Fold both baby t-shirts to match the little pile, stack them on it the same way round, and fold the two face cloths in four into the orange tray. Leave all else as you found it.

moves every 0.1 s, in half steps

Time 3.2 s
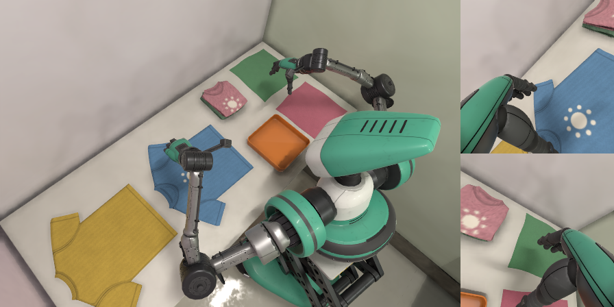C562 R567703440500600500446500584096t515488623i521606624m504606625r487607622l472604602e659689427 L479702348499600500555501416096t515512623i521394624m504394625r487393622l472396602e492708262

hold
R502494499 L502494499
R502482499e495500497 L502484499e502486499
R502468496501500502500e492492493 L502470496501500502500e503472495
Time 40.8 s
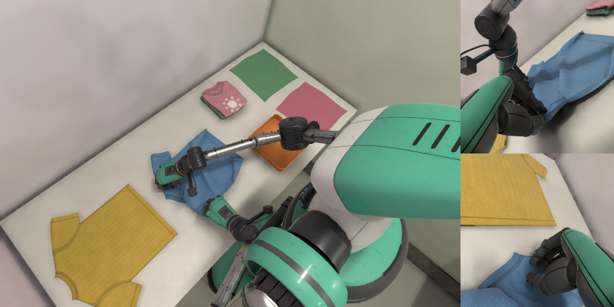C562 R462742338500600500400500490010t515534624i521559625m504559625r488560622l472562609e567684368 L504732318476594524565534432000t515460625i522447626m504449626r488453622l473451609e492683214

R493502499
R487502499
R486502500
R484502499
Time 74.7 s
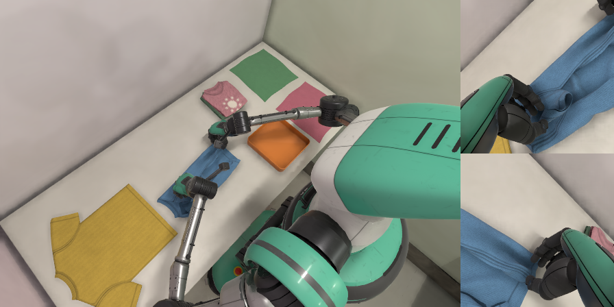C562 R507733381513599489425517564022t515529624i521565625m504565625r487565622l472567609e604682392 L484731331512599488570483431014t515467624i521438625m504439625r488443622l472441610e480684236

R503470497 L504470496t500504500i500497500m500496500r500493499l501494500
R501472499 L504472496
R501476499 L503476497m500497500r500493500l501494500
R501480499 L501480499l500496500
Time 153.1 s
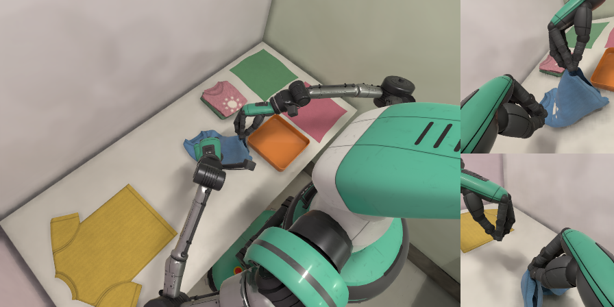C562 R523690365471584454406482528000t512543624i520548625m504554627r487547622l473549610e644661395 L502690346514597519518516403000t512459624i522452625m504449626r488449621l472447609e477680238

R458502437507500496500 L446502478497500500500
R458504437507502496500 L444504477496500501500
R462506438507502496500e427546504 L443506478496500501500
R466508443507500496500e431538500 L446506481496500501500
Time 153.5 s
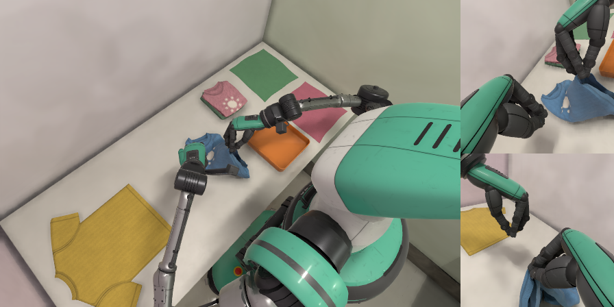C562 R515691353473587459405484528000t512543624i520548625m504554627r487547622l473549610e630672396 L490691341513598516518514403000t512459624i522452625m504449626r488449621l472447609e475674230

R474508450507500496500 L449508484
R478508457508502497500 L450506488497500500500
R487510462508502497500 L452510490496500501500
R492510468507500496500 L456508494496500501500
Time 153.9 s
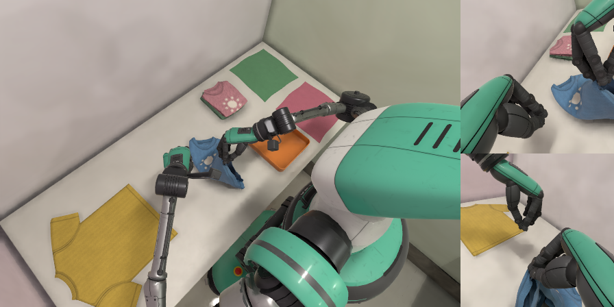C562 R511692343475590464405485528000t512543624i520548625m504554627r487547622l473549610e619678394 L480693338513598513518511402000t512459624i522452625m504449626r488449621l472447609e475670226

R498512476507500496500 L458508498496500501500
R504514482507502496500 L462510502496500501500
R511520488507502496500 L465512505
R520526494506502494500 L466514506497502500500
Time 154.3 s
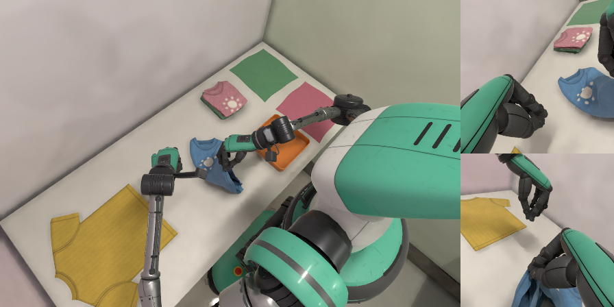C562 R512696340477592468405486528000t512543624i520548625m504554627r487547622l473549610e616681393 L472695338512599511517509402000t512459624i522452625m504449626r488449621l472447609e474670227

R527534501504502496500 L465516508497502500500
R531542505506502497500 L463518509497504500500
R536550509506502497500 L465522511497504500500
R537552511504504496500 L466522512497502500500
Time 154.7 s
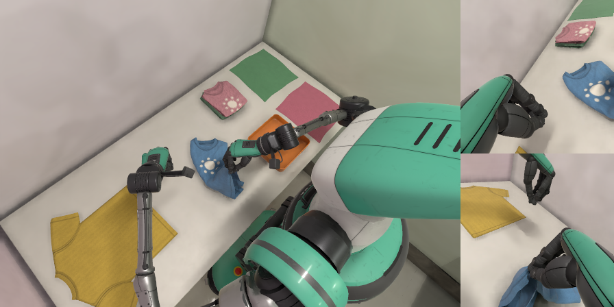C562 R518704341479594472405487529000t512543624i520548625m504554627r487547622l473549610e623681391 L465699339513599508515506401000t512459624i522452625m504449626r488449621l472447609e474672230

R538554515504504496500 L471522513497502500500
R537552516506502494500 L473522513497502500500
R536550518507502496500 L478520517497502500500
R533546518506502497500 L479518519497502500500
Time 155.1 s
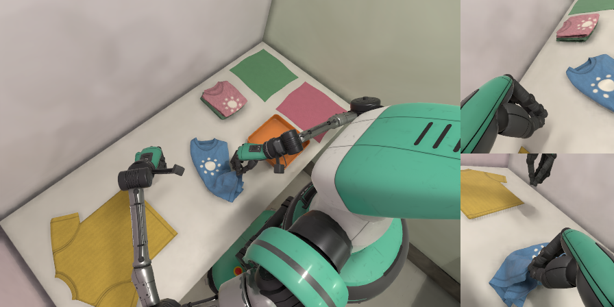C562 R525714344481595476405489531000t512543624i520548625m504554627r487547622l473549610e633679390 L459703342514599506514504401000t512459624i522452625m504449626r488449621l472447609e474674235

R533544518504502496500 L485518521497504500500
R531542519506504494500e528484499 L491516524
R531542519506504494500 L496516527499502501500
R530540521506502497500 L501514531499502501500
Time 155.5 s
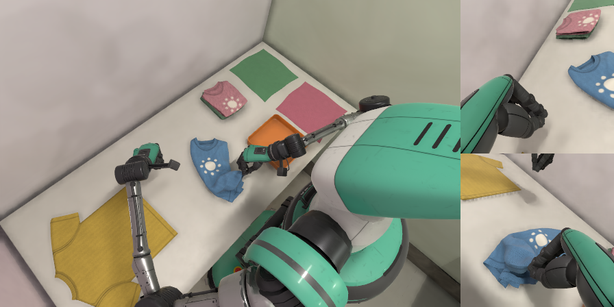C562 R532723348484597480406491533000t512543624i520548625m504554627r487547622l473549610e639676390 L456707347514599504511502401000t512459624i522452625m504449626r488449621l472447609e473676242

R530540521506502497500 L505514535497502500500
R530538521504502496500 L509516537497502500500
R530536521504504496500 L512514537
R527532521504504496500 L512512534499502501500
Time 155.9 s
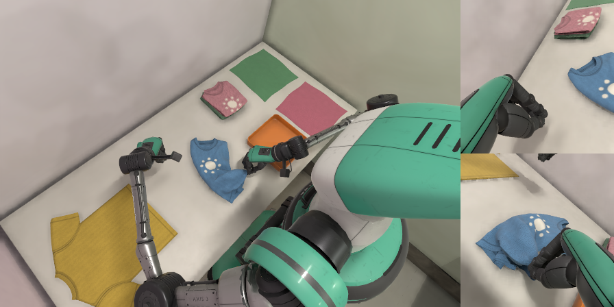C562 R538732353486598484406492534000t512543624i520548625m504554627r487547622l473549610e645673389 L458710354514599502510501400000t512459624i522452625m504449626r488449621l472447609e473678250

R520526517504502496500 L512508528
R514518514 L510506521
R509510508 L506502511
L503500506
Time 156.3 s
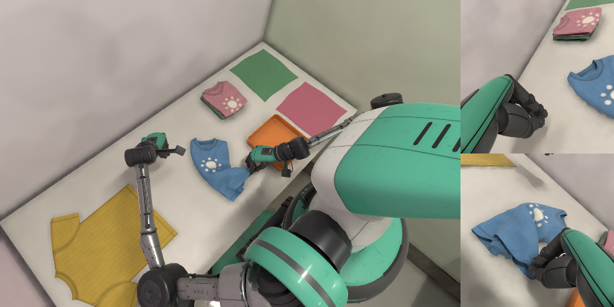C562 R541736356487598485406493535000t512543624i520548625m504554627r487547622l473549610e647672388 L459712359514599501509500400000t512459624i522452625m504449626r488449621l472447609e474679254

hold
hold
hold
Li501494502
Lt500503500i502488503m500502499r500501500
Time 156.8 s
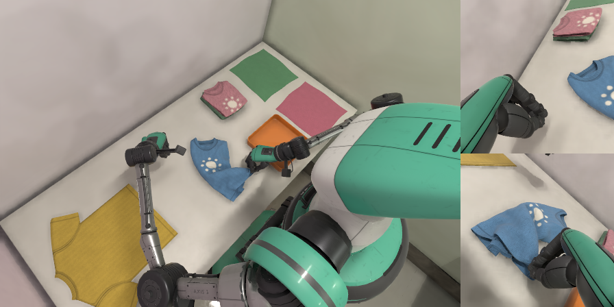C562 R541736356487598485406493535000t512543624i520548625m504554627r487547622l473549610e647672388 L460712359514599502509500400000t512459624i522450626m504449626r488449621l472447609e474679254

Lt500518503i500470505m501511484r501508492l502503498
Lt499538502i498458501m502513465r503517472l509514485
Lt497544499i496454497m502506455r503513454l510518466
Lt501538496i497467495m501497466r501503457l505509457
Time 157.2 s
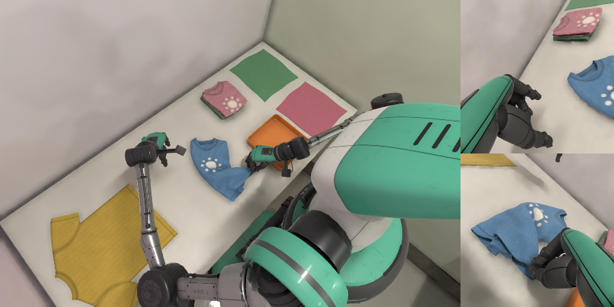C562 R541736356487598486406493535000t512543624i520548625m504554627r487547622l473549610e647672388 L460712359514599502509500400048t511497626i520407628m506461584r491467583l481464586e474679254

Lt502522496i495480495r499495476
Lt503511498m500497495r499496493l498495483
Lr500499499l500498494
Lt501501500r500500498l500499497
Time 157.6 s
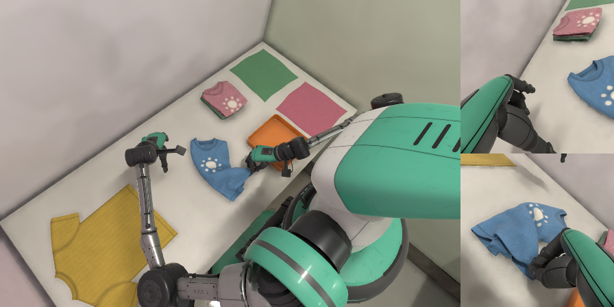C562 R541736356487598485406493535000t512543624i520548625m504554627r487547622l473549610e647672388 L460712359514599502509500400073t514514622i516395624m506457575r490461569l479461560e474679254

Rt505519493i500490496
Rt504512496i501501501m501491495r501499499 Lr500499499
Rt502489502i500519504m502483479r503491490l502497497 Lt501499501i499499500r500499499
Rt500467503i497542503m503483461r504485469l509487483
Rt499454500i495551499m502491452r502491453l510486464 Lr500499499
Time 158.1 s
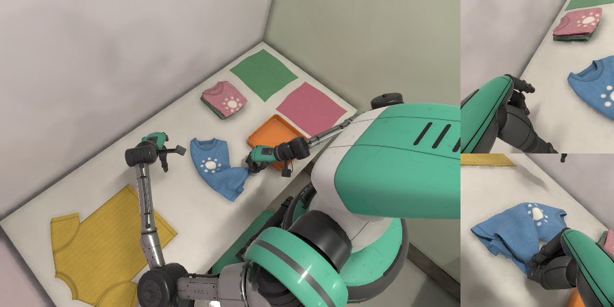C562 R541736356487598486406493535004t515533627i521564629m505539608r490537610l477544605e647672388 L460712359514599502509500400071t515512623i516395624m506457575r490461567l479461560e474679254

Rt499464499i496540496m501502469r500501459l504494457
Rt501472495i496522495r500508476l499502469
Ri498509497m500502497
Rm500502497l500502495
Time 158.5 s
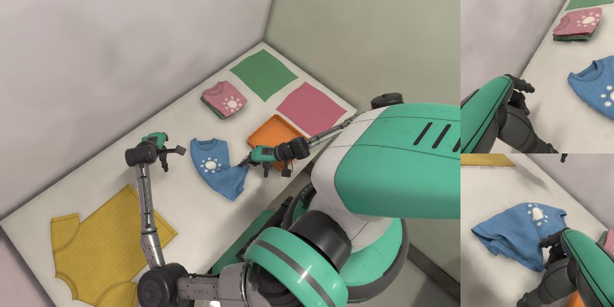C562 R541736356487598486406493535066t514491624i516603625m506542577r490539567l479538562e647672388 L460712359514599502509500400071t515512623i515394624m506457575r490460567l479461560e474679254

Rt501496499r500501499l500501498
hold
hold
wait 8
R497494503501502499500t500503501i500497501 L504500504500502500500t500492502i500509502
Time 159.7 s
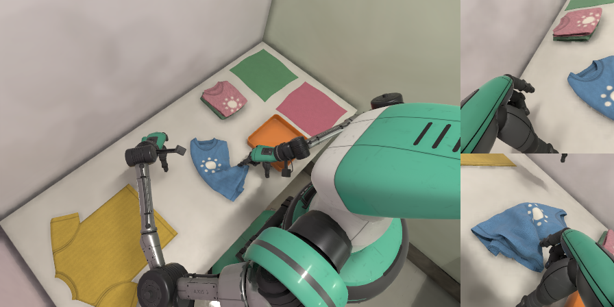C562 R541736356487598486406493535072t515487623i515604624m506543574r490540566l479539560e647672388 L460712359514599502509500400071t515512623i515394624m506457575r490460567l479461560e474679254

R496486507t500509501i500491501 L510504510500506500500t500486502i500515502
R493478513501504499500t500511501i500488501 L516506518499508501500t500484501i500516501
R493474519501506499500t500511500i500488500 L520508522500510503500t500488500i500512500
R488470521501508499500t500512500i500489500 L523508525500512503500t500491500i500511500
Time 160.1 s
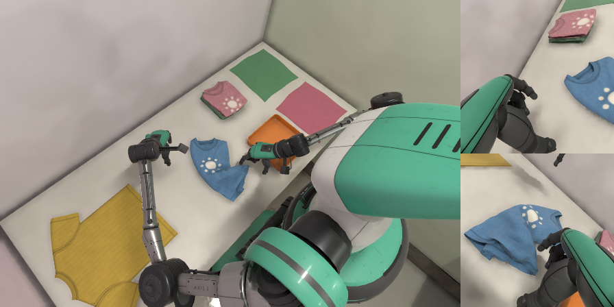C562 R540732358488598487407494537054t515499624i515592625m506543574r490540566l479539560e646671389 L462713362513599500504500400046t515496625i515412625m506457575r490460567l479461560e474680258

R486470523501508496500t500513500i500488500 L523510525500514503500t500489500i500512500
R483470523501506496500t500514500i500488500 L523510525501514501500t500487500i500512500
R483474523503506497500t500512500i500489500 L523512525501514501500i500512500
R482478524501508499500t500511500i500488500 L522512524500514503500t500491500i500511500
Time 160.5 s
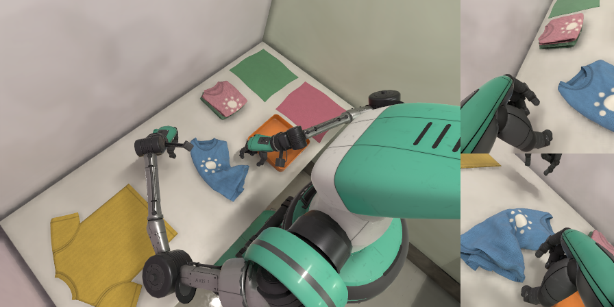C562 R536726363490599489409495542032t515514624i515578626m506543574r490540566l479539560e643671391 L467715367512599500494500400026t515483625i515426625m506457575r490460567l479461560e476681263

R479482524500508497500t500509500i500489500 L522510521500514503500t500491500i500505500
R476488524500508497500t500509500i500494500 L519510518500512503500t500500499i500502500
R476490524501510496500t500499500i500497499l500500499 L517512517500508500500t501494498i501509498m500500498r500500498l500500499
R475492526503510497500t500506499i500490498m500500499r500501498l500500498 L514514514500506500500t500497500i500502500m500500499r500500499l500501500
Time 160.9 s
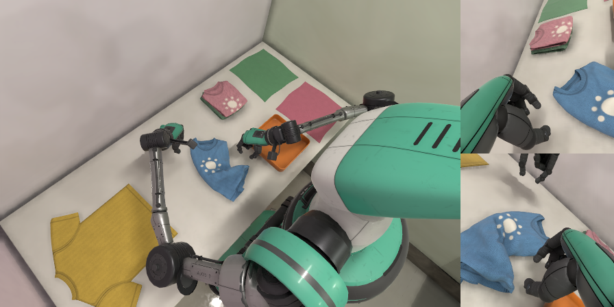C562 R532724368491599490412497547017t515523624i516568625m506543574r490540566l479539560e639673392 L470718372510599498486500401018t515477624i516433625m506457574r490460566l479461559e477681268

R474492527501510499500t500502500i500499500m500500501r500501500l500500499e470508508 L516512512500508500500t500493500i500505499l500500499
R472492529501510499500t500505499i500498499m500501500 L514512511501508501500t500488498i501509497m500500497r500499498l500500498
R471492530500510497500t500511498i501492498m500500498r500500498l500500499 L513512512501508501500t499500500i499498500m500500501r500500501l500500501
R471494530500510497500t500499500i500501500m499500500r500499500l500500501 L513514512501508501500l500500501
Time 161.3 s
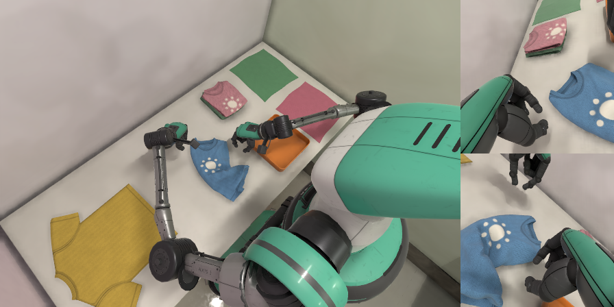C562 R526722374492599491415498553010t515528623i516563624m506544574r490541565l479539559e633675393 L473721374510600498481500402003t515467623i516441623m507457572r490460564l479461558e478682271

R472496529501510499500t500503500i500497500m500500499r500500499l501500500 L513514512500508500500
R474496527501510499500t500495502i499507502m500500502r500500502l500500501 L513516512500508500500
R475496526501510499500t500498501i499505501 L513516512501506501500
R476502524501508499500m500500501 L514516511501504501500
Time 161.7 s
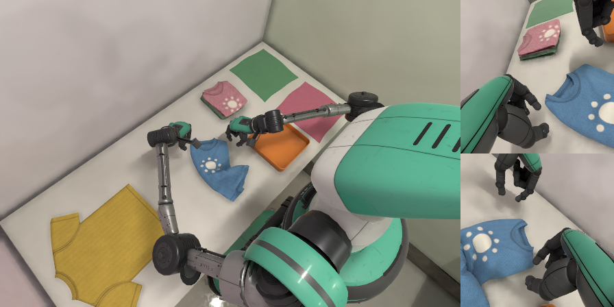C562 R520722380493599492419499559012t515527624i515565625m506544574r490540566l479539559e627677393 L476724377509600498475500403013t514473624i515434625m507457574r490460566l479461560e480682274

R476506522501508499500 L514516511499504501500
R478512520501508499500 L516516512
R478518520501508499500 L514516514500502500500
R479526519501506499500 L514520511
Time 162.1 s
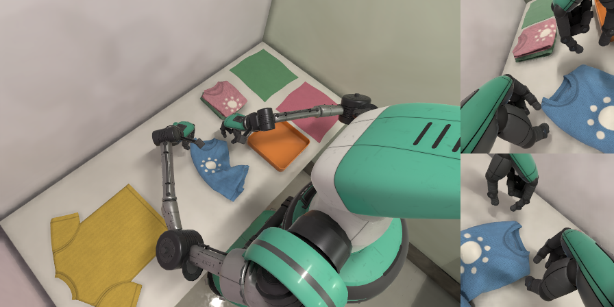C562 R516724384494600493423500563013t515527624i515567625m506544574r490540566l478539559e621680393 L479728380509600497473499404013t514474624i515434625m507457574r490460566l479461560e481683277

R478528517501506501500 L514520511501502501500
R480530514501506501500 L513520510501502501500
R483530512501506499500 L511516508500502500500
R487526510501504499500 L510514507500502500500
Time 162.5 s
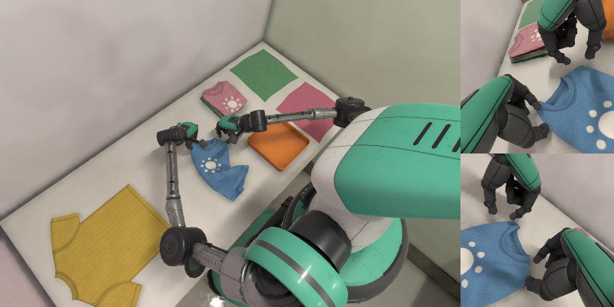C562 R511730387494600494425500567013t515527624i515567625m506544574r490540566l478539559e617683391 L481731382509600497472500404013t514474624i515434625m507457574r490460566l479461560e483684279

R490518507501504501500 L506510506
R496510504 L504506504
Re497496503
R500498500500500500500
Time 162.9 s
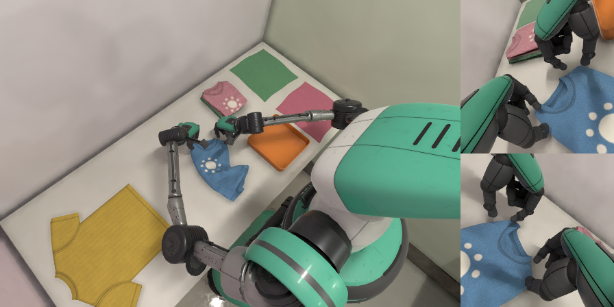C562 R510733388494600494427499568013t515527624i515567625m506544574r490540566l478539559e616684391 L482733383508600497471500404013t514474624i515434625m507457574r490460566l479461560e484685280

hold
hold
R500508500 L499506499
R500516500 L499514499
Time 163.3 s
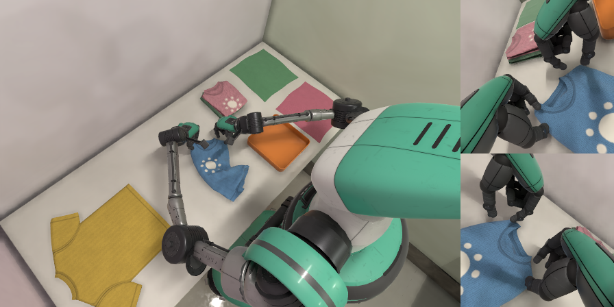C562 R510734388494600494427500568013t515527624i515567625m506544574r490540566l478539559e616683391 L482734383508600497472500404013t514474624i515434625m507457574r490460566l479461560e484685280

R500520500 L500520500
R501518501 L499520501
R501520501 L499520501
R501520501 L497518500
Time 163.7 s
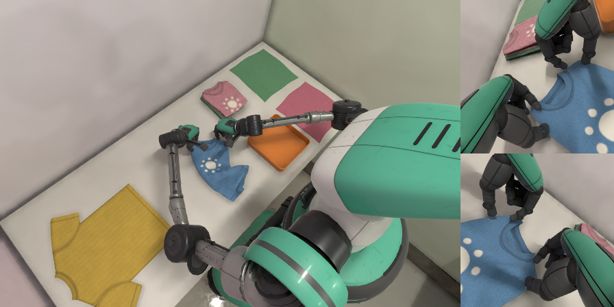C562 R510738388494600494426500568013t515527624i515567625m506544574r490540566l478539559e616684390 L482738383509600497472500404013t514474624i515434625m507457574r490460566l479461560e485686280

R501518501 L499518499
R503516500 L499518501
R501512499
L500504500
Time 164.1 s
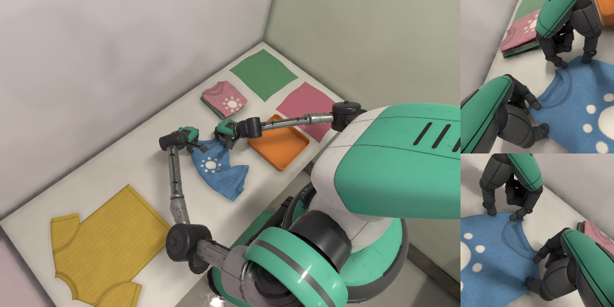C562 R510741388494600494426499568013t515527624i515567625m506544574r490540566l478539559e616685389 L482741383509600497471500404013t514474624i515434625m507457574r490460566l479461560e486686281

R500500500
hold
L500498500
hold
R500502500 L500502500
R500506500 L500504500
R500508500 L503506500
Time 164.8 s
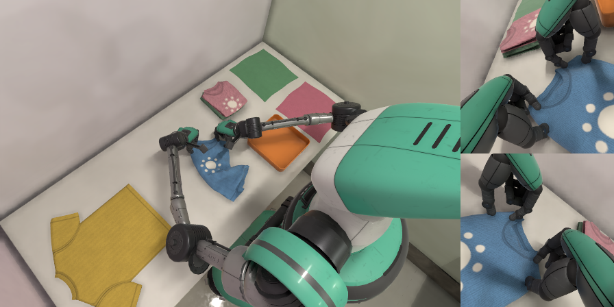C562 R510742388494600494426499568013t515527624i515567625m506544574r490540566l478539559e616686389 L481742383508600497471500404013t514474624i515434625m507457574r490460566l479461560e486686281

R500506500 L503506500
R501506499 L501506499
R501508499 L500506500
R499508499 L500506500
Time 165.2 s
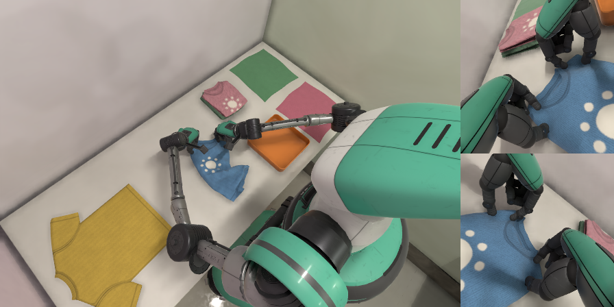C562 R510743388494600494426499568013t515527624i515567625m506544574r490540566l478539559e616686389 L482743383508600497471500404013t514473624i515434625m507457574r490460566l479461560e487687281

R500508500 L500506500
R500508500 L500508500t501500500
hold
R500506500
Lt501495499i501504499m500500498r500499498l500500499
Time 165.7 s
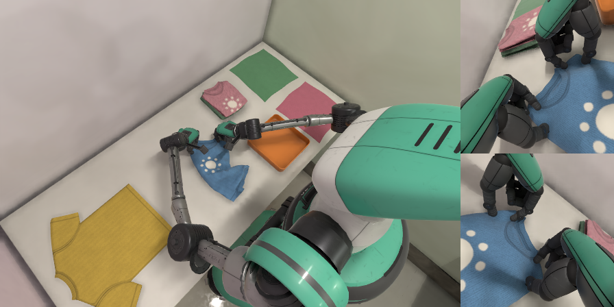C562 R510743388494600494426500568013t515527624i515567625m506544574r490540566l478539559e616686388 L482743383508600497471500404013t515474624i515434625m507457574r490460566l479461560e487687281

Rt501499500 Lt501492499i501506499m500500497r500500497l501500497
Lm500500497
Li500504499m500500497r500500497
Rt501499501 Lt500498500i500502500m500500497r500500497l500500498
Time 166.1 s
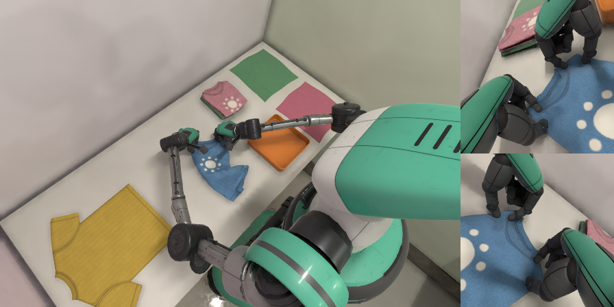C562 R510743388494600494426500568013t515527624i515567625m506544574r490540566l478539559e616686388 L482743383508600497471500404004t516467623i516440624m507457571r491460563l479461557e487687281

Lt499500500i500500501m500500497l500500498
Rt501501501i500497500 Lt500498500i500501500m500500497r499499498l500499498
Rt500505500i500496500 Lt500491498i501508498
Ri500496500 Lt501484495i502515494m500499498r500499498l500499498
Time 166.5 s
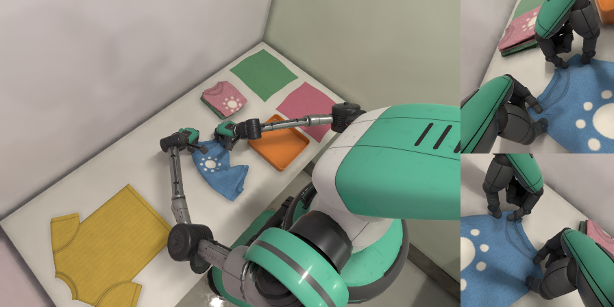C562 R510743388494600494426500568010t515529625i515564625m506544574r490540566l478539559e616686388 L482743383508600497471500404000t516464623i516443624m507457567r490459560l479460554e487687281

Rt500506500i500495500 L499506499t501484495i502515495m500500497r500499497
Rt500505500i500495500 L499506499l500499498
Rt500505500i500495500 Lm500500497r500499498l500499498
Rt500505500i500495500 L500508500t501487495i502512495m500499498r500499498
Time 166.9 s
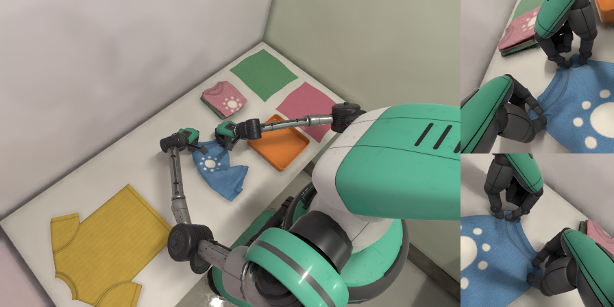C562 R510743388494600494426500568002t515534625i516559626m506544574r490540566l478539559e616686388 L482743383508600498471500404000t516461622i516445623m507456564r490458557l478459552e487687281

Rt500506500i501495500 Lt501486495i503513495
Rt500506500i501494500 Lr499499499
Rt500506500i501494500 Li502513495
Rt500507500i501493499 Lt500486495
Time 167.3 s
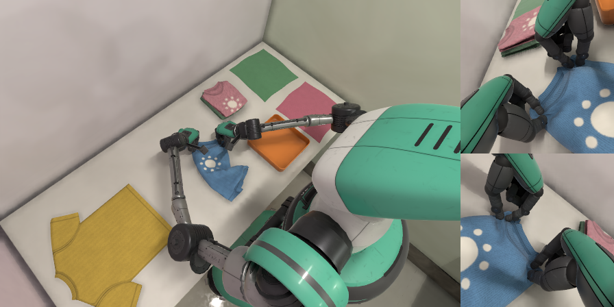C562 R510743388494600494426499568000t515538625i516555626m506544574r490540566l478539559e616686388 L482743383508600498471500404000t517461623i517446624m507455563r490457556l478459551e487687281

Rt500505500i501492498 Li501514495
Rt500509497i501491497r500500499
Rt501517494i502484494m500500497r500500497l501500498 L499508499t501485494
Rt502524490i504477490 Lt501484494i502515494
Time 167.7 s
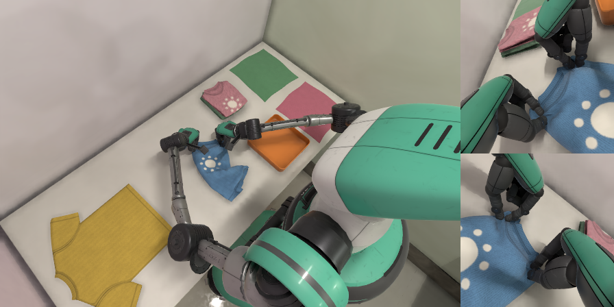C562 R510743388493600494426499568000t515539626i516553626m506544573r490540565l479539559e616686388 L482743383508600498471500404000t517462623i517446624m507455563r490457556l478459551e487687281

Rt502525490i504476490m500500497r500500497l501501497
Rm500500497r500500497
R500506503m500500497l501500498 L497508497t501483494
Rm500500497r500500497l500500498
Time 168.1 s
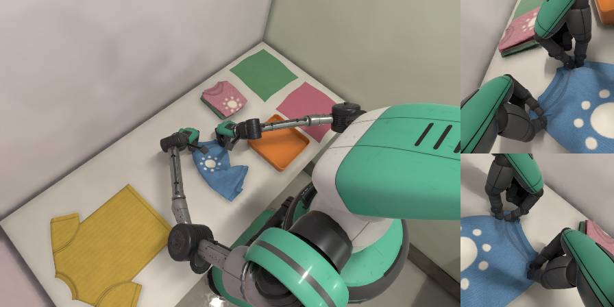C562 R510743388494600494426499568000t516539626i518552626m506544569r491540561l479540556e616686388 L482743383508600498471500404000t516462623i517446624m507455563r490457556l478459551e487687281

R501508501m500500497l500500498
Rm500500497r500500497l500500498
Rm500500497l500501498 L499508499t501483493i503516493
Rm500500497r499501497l500501498
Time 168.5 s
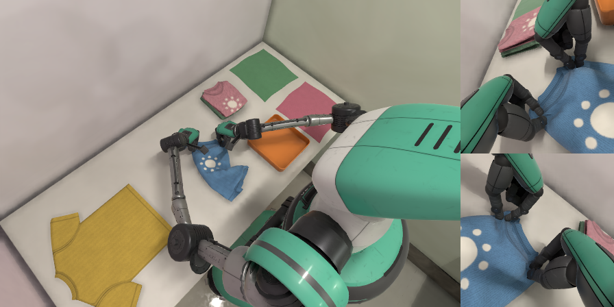C562 R510743388493600494426499568000t516539626i518552626m506544565r491540558l479540553e616686388 L482743383508600498471500404000t516461623i516446624m507455563r490457556l478459551e487687281

Rl500501498
Rm500501498
Rr500501499l500501499
hold
Rr500502499
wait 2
R501500501 L497502497
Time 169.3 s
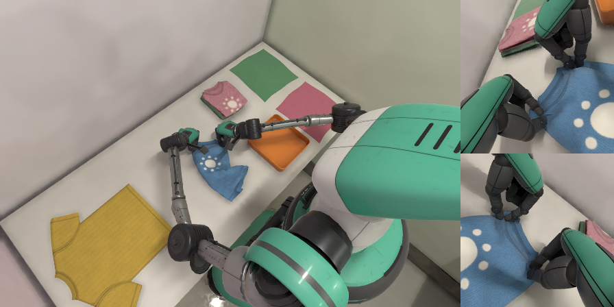C562 R510743388493600494426499568000t516539626i518552626m506545563r490543556l478542551e616686388 L482743383508600498471500404000t516461623i517446624m507455563r490457556l478459551e487687281

R499492501 L497494497
R497482503 L496482499
R497472500 L496472499
R499466501 L496464499
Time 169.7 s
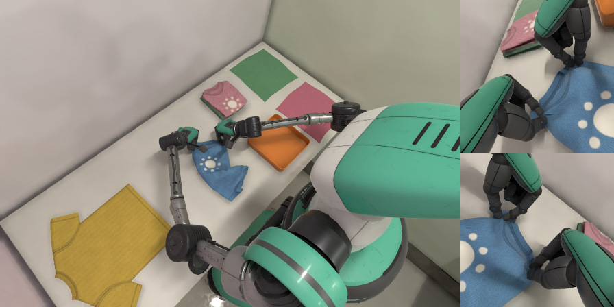C562 R510740388494600494427500568000t516539626i518552626m506545563r490543556l478542551e616685389 L481740383508600497472500404000t516461623i517446624m507455563r490457556l478459551e486686280

R499464501 L496462499
R499466501 L494464500
R497468500 L494468500
R497474500 L497474500
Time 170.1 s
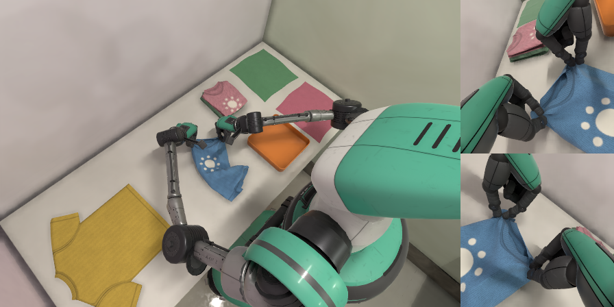C562 R510733389494600494427499568000t516539626i518552626m506545563r490543556l478542551e616684390 L480733383508600497472500404000t516461623i517446624m507455563r490457556l478459551e484685280

R497480500 L499480499
hold
R500496500 L500496500
hold
hold
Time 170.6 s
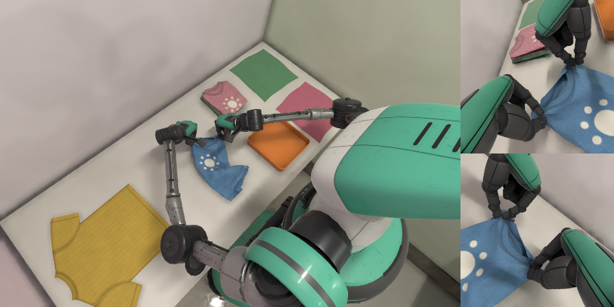C562 R509730389494600494427499568000t516539626i518552626m506545563r490543556l478542551e615683391 L480730383508600497472500404000t516461623i517446624m507455563r490457556l478459551e483684280

hold
R499488499500498500500 L499488499
R499476499500496500500 L497476497501496499500
R496462499501494501500 L496462496501494499500
R494456497501492501500 L494454494501492499500
